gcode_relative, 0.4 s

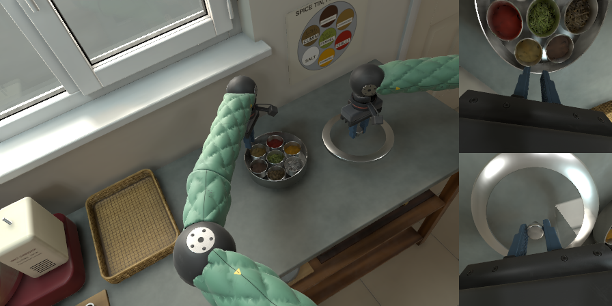R 830 -110 911, 0 1 -100, 0 100 1, 28. L 980 202 920, -6 6 -100, -70 71 9, 20. Camera 305 421 1744, 63 -13 -77, -42 -89 -19

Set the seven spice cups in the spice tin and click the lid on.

T1 G91 G1 X31.1 Y85.4 Z0.6 A-0.2 B0.0 C-0.1 S0.0
T2 G91 G1 X-23.0 Y64.7 Z9.8 A-1.0 B-1.1 C-0.2 S20.4
